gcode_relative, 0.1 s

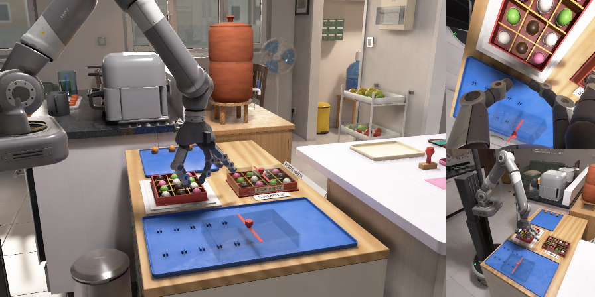R 486 -173 101, -4 0 -100, 98 18 -4, 32, tips 0 -29 176, 30 125 157, 0 27 178, -30 125 157. Base. Camera -8 -1214 535, 47 83 -29, 87 -50 -1

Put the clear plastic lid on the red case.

G91 G1 X2.4 Y-24.1 Z0.2 A0.1 B-0.6 C-1.8 S32.1
